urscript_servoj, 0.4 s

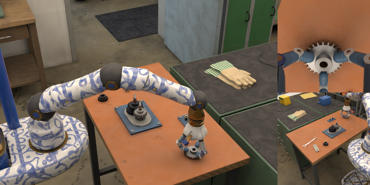R joints 35 54 15 64 -14 63 -116, 590 -278 13, 0 -1 -100, -10 100 -1, 40, tips 0 -28 133, 24 14 132, -25 14 132. Torso joints 509. Base. Camera -28 -1233 1078, 31 76 -57, 92 -39 -2
servoj([0.6117, 0.9477, 0.2541, 1.1121, -0.2372, 1.1006, -2.0218])
rq_move(183)
set_thumb([0.000, -0.028, 0.133])
set_index([0.024, 0.014, 0.132])
set_middle([-0.025, 0.014, 0.132])
set_torso([0.509])
set_base([0.000, 0.000, 0.0000])

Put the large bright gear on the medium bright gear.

servoj([0.6125, 0.9485, 0.2540, 1.1109, -0.2371, 1.1007, -2.0227])
rq_move(204)
set_thumb([0.000, -0.023, 0.133])
set_index([0.018, 0.011, 0.132])
set_middle([-0.019, 0.011, 0.132])
